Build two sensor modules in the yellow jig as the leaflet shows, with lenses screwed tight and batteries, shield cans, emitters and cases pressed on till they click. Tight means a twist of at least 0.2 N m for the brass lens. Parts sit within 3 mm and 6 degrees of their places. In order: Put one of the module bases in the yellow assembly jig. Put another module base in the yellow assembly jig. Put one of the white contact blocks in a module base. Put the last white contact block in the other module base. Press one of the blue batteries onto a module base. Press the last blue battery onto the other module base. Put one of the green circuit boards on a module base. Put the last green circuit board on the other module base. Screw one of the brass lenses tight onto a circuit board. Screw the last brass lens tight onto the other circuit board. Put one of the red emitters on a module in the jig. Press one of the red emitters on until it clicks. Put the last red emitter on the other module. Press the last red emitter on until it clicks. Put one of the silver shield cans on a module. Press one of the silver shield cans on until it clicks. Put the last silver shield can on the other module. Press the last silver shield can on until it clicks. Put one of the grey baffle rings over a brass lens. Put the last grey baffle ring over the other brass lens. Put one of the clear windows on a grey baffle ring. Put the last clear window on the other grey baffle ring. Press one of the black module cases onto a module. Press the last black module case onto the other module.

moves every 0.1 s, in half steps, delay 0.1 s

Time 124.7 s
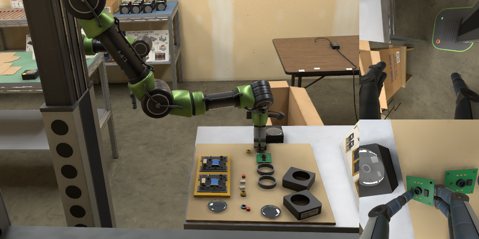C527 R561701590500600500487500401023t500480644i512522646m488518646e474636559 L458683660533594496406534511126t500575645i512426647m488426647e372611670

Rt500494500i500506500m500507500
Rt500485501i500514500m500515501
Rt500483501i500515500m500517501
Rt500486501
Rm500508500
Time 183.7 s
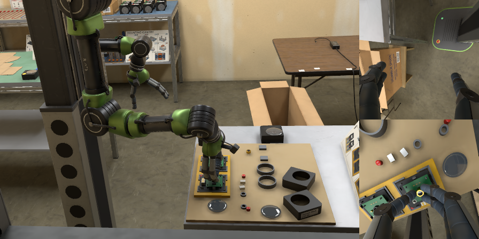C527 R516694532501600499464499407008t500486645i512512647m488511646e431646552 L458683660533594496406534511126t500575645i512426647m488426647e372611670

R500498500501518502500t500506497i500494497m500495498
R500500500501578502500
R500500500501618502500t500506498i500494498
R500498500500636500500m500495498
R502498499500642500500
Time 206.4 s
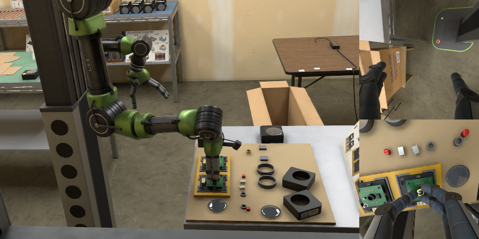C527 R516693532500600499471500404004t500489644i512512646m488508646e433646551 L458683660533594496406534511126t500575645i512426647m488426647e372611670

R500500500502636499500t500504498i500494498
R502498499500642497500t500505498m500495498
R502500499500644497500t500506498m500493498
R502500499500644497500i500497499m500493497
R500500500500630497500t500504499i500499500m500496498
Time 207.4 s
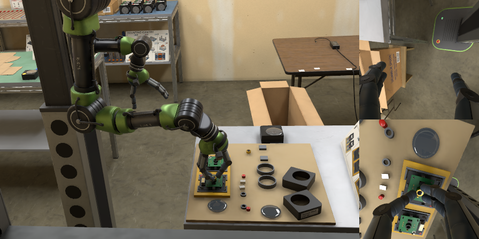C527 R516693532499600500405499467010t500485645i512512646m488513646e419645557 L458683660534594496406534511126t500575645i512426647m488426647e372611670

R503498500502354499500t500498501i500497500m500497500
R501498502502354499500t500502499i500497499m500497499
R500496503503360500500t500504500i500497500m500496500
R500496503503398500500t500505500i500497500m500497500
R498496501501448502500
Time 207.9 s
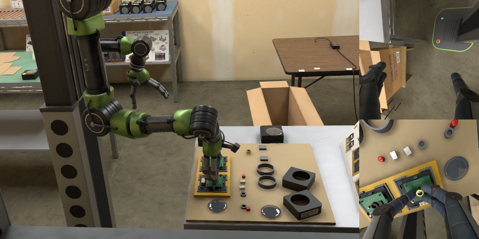C527 R516694532501600499472499404010t500485645i512513646m488512646e431646552 L458683660533594496406534511126t500575645i512426647m488426647e372611670

R500498500501518502500t500501499i500499499m500498499
R500500500501578502500t500504497i500497498m500496498
R500500500501618502500t500506497i500495498m500495498
R500500500500636500500i500496499
R500498500500642500500m500495498
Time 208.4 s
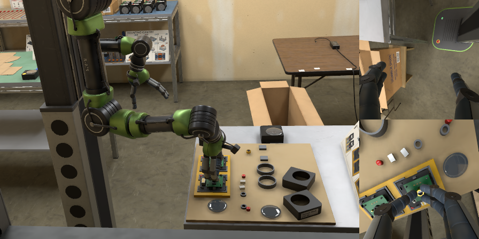C527 R516694532499600500448500415005t500488644i512510645m488511646e431646553 L458683660533594496406534511126t500575645i512426647m488426647e372611670

R502498499500644497500t500505498i500497499m500494497
R500500497500646497500
R502500499499632496500t500504499i500499500m500495499
R500500500499558496500t500501500i500501500m500499500
R500502503500472497500t500499501i500503501m500501501
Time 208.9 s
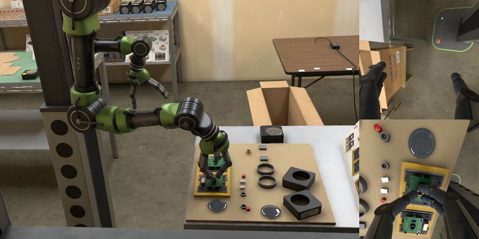C527 R516693531499600500400499492002t500489644i512507645m488510646e419645557 L458683660533594496406534511126t500575645i512426647m488426647e372611670

R498502504499406498500t500497500i500504501m500502500
R500502503500372500500t500497500i500504501
R500502503499358498500m500502500
R501500502502354499500t500498501i500503501
R501498502502354499500t500501500i500499500m500498499
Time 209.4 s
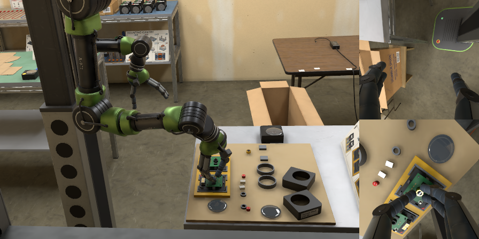C527 R516694532500600499431499427009t500485644i512511646m488513646e426646555 L458683660533594496406534511126t500575645i512426647m488426647e372611670

R501498502503362500500t500505498i500496499m500495498
R500496503503398500500t500507497i500495498m500493498
R498498501503448500500
R500498500501518502500t500503499i500497499m500496499
R500498500501578502500t500501500m500498499
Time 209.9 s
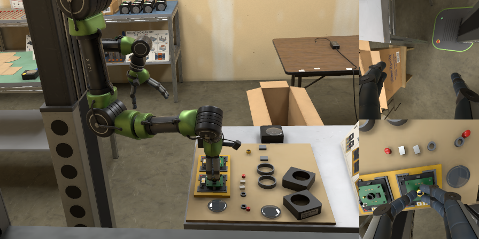C527 R516693532501600500483500401005t500488643i512510645m488510646e435646551 L459683660533594496406534511126t500575645i512426647m488426647e372611670

R500500500501618502500i500498500
R500498500500636500500t500502500
R500500500500642500500t500503499m500496499
R500500500500644497500t500504499
R502500499500646497500t500505498i500499499m500495498
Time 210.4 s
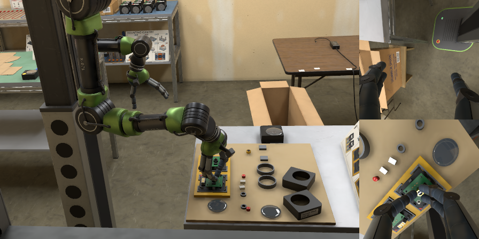C527 R516693532499600500414499449004t500488644i512507645m488510646e423646556 L458683660533594496406534511126t500575645i512426647m488426647e372611670

R502500499499632496500t500503499m500496499
R501500502499558496500t500501499i500501500m500499499
R500500503499472496500t500499500i500502501m500501500
R500502503499404498500t500497500i500504501m500502500
R500502503500372500500
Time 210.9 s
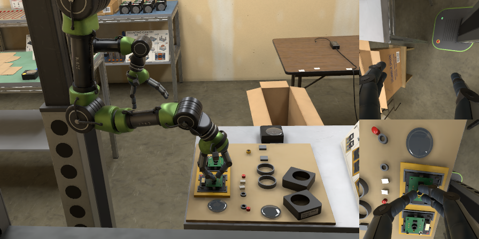C527 R516693532500600500403499476005t500487644i512507644m488511646e419645557 L458683660534594496406534511126t500575645i512426647m488426647e372611670

R503500503502360499500
R503498503502356499500t500496502i500501502m500498501
R501498502502354499500t500499501i500501501m500499500
R500498500502362499500t500503500i500497500m500497499
R500498500503398500500t500507498i500495498m500495498
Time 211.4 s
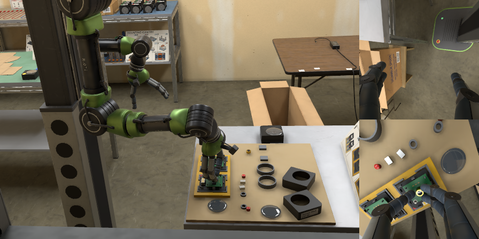C527 R516694532500600499464499407009t500484645i512511646m488511646e432646552 L458683660533594496406534511126t500575645i512426647m488426647e372611670

R500496500503448500500m500496498
R501498502501518502500t500506498i500494498m500495499
R500498500500578500500
R500500500500618500500
R500498500500636500500m500495498
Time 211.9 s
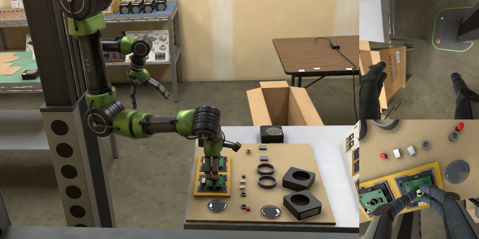C527 R516693532500600500464500407005t500487644i512509646m488510646e433646551 L459683660533594496406534511126t500575645i512426647m488426647e372611670

R500498500502644499500t500505498m500494497
R500500500502646499500m500493497
R500500500500646497500i500498500m500492497
R502500499500638497500t500502500i500502501m500494498
R503500500499600496500t500501500i500504502
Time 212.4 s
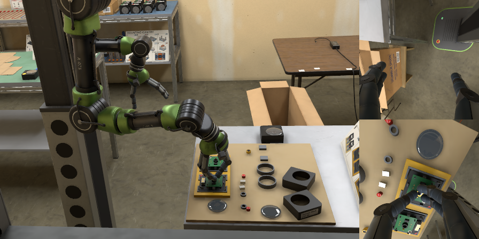C527 R516693531499600500403499477001t500489643i512504644m488510646e420646557 L458683660533594496406534511126t500575645i512426647m488426647e372611670

R503502500499558496500i500506502
hold
R501502502t500501500m500493498
Rt500502500i500501501m500495499
Rt500501500i500501501m500496499
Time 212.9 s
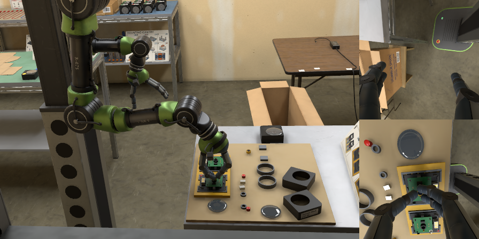C527 R516693531501600500401501511001t500489644i512504644m488510646e416645557 L458683660534594496406534511126t500575645i512426647m488426647e372611670

R500500500
Rt500502500m500495499
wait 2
Ri500500501m500495498
R500500500t500503499
hold
Rm500495498
Rm500494498
R501502502500490500500m500495498
R501504502500466500500t500498500i500505501m500500499
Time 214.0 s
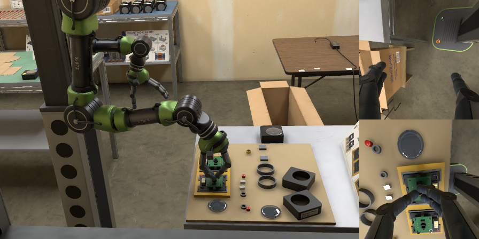C527 R516693531501600500401501511000t500491644i512504645m488509647e416645557 L458683660534594496406534511126t500575645i512426647m488426647e372611670

R500504503500440500500t500493501i500511501m500506499
R498502504500420500500t500490502i500514502m500509500
R498498507500410500500t500491502i500514502m500510501
R495492507500408500500t500494501i500508501m500506501
R495490507500418500500t500498500i500503500m500502500
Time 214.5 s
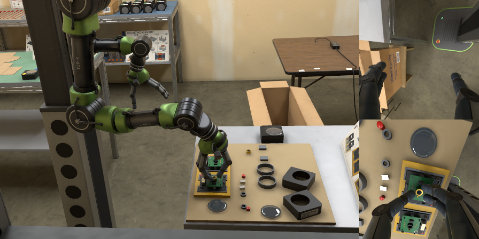C527 R516693532500600500403500474016t500482646i512516646m488516646e418645557 L458683660533594496406534511126t500575645i512426647m488426647e372611670

R495492504500440500500
R497494503502462499500t500506500i500495500m500495500
hold
Rt500505500i500495500m500495500
R500500500500498500500t500506500i500495500m500495500
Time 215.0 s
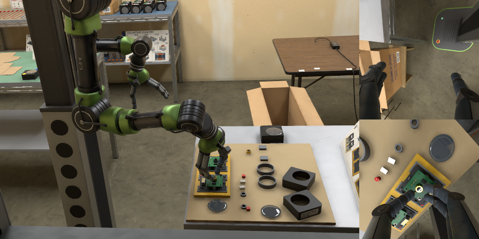C527 R515692533501600500421500438014t500484646i512516647m488515647e422646556 L458683660533594496406534511126t500575645i512426647m488426647e372611670

Rt500506500i500495500m500495500
Rt500506500i500495500m500495500
Rt500506500i500495500m500495500
Ri500495500m500495500
Rt500504498i500497499m500498499
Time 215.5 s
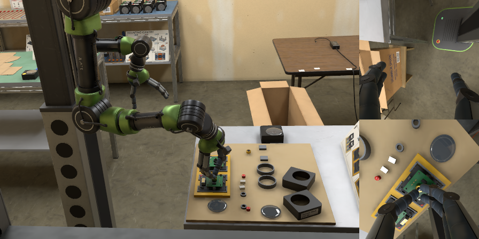C527 R515692533501600500422500438000t500493646i512510647m488508647e423646556 L458683660533594496406534511126t500575645i512426647m488426647e372611670

R500504500t500515491i500487493m500489494
R500508500t500525483i500479488m500482489
R500512500t500529479i500474485m500479488
R497516500m500483490
R497520500m500486492
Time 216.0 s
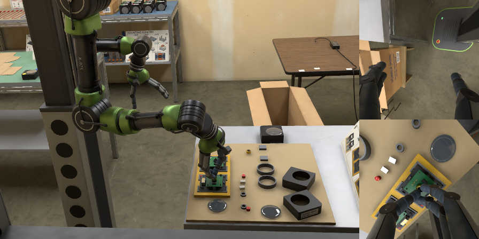C527 R515692533501600499422500438000t500495644i512511647m488498642e423646556 L458683660534594496406534511126t500575645i512426647m488426647e372611670

R497522500
R499524498
R499526498
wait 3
R499524498503506503500
R499524498503514503500
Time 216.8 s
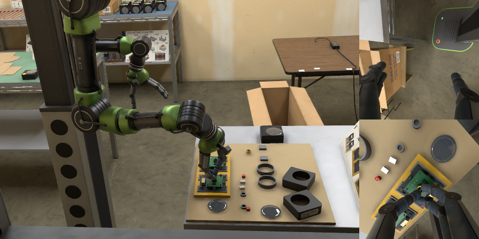C527 R515692533502600499422501438000t500495644i512512646m488498642e423646556 L458683660534594496407534511126t500575645i512426647m488426647e372611670

R499524498503520503500
R499524498503522503500
hold
R497524500501510502500
hold
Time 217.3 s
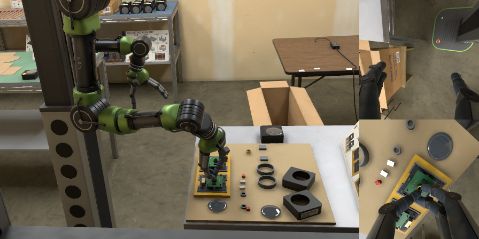C527 R516692533501600499416500446000t500495644i512512646m488498642e422646556 L458683660534594496407534511126t500575645i512426647m488426647e372611670

hold
R496524498504502502500
hold
hold
hold
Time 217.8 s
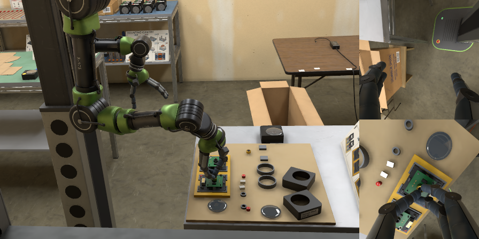C527 R516692533502600499415501448000t500495644i512512646m488498642e421646557 L458683660534594496407534511126t500575645i512426647m488426647e372611670

R497524500503508503500
R497524500503514503500
R497524500503520503500
R497524500501522502500
R497524500503518500500
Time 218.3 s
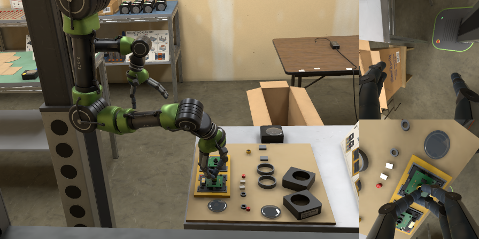C527 R516692533501600499411501454000t500495644i512512646m488498642e420646557 L458683660534594496407534511126t500575645i512426647m488426647e372611670

hold
hold
R497524500503502503500
hold
hold
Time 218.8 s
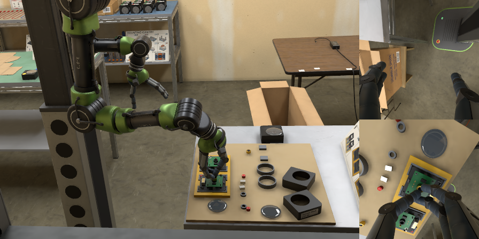C527 R516692533502600499409501459000t500495644i512512646m488498642e419645557 L458683660534594496407534511126t500575645i512426647m488426647e372611670

R497524500503508503500
R497524500504516502500
R497524500504522502500
R497524500504522502500
R497524500501516502500
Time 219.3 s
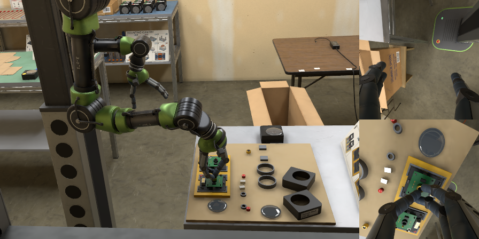C527 R516692533501600499405501467000t500495644i512512646m488498642e419645557 L458683660534594496407534511126t500575645i512426647m488426647e372611670

R497524500501510502500
hold
hold
hold
R497524500504508502500
R498524501504516502500
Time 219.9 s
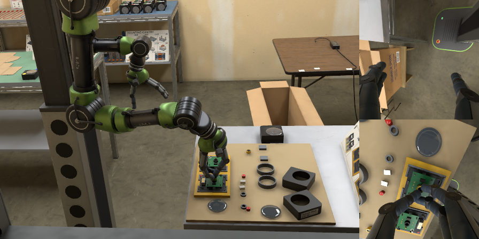C527 R516692533501600498404501471000t500495644i512512646m488498642e418645557 L458683660534594496407534511126t500575645i512426647m488426647e372611670

R498524501504522502500
R498524501503522503500
R498524501501518502500
hold
hold
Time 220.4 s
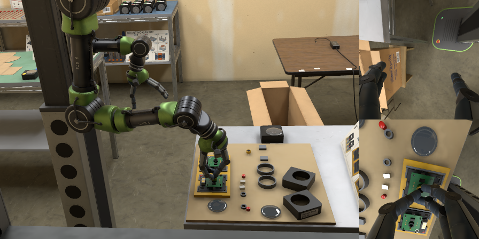C527 R516692533501600498401501483000t500495643i512512646m488498642e417645557 L458683660534594496407534511126t500575645i512426647m488426647e372611670

R497522503504502502500
hold
hold
hold
R497524503503508500500
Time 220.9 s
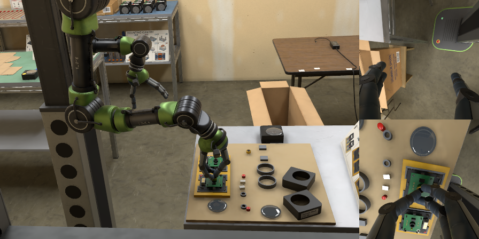C527 R516692533501600499401501484000t500495643i512512646m488498642e417645557 L458683660534594496407534511126t500575645i512426647m488426647e372611670

R497524503503516500500
R497524503503522500500
R498522501503524503500
R497522503503518503500
hold
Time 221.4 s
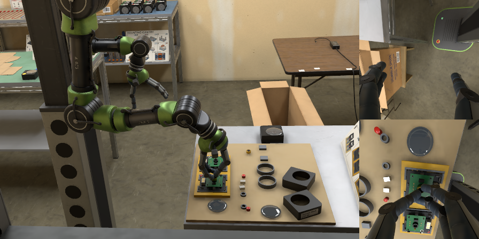C527 R516692533501600498400501494000t500495643i512512646m488498642e417645557 L458683660534594496407534511126t500575645i512426647m488426647e372611670

hold
hold
hold
R497522503504510502500
R497522503504516502500
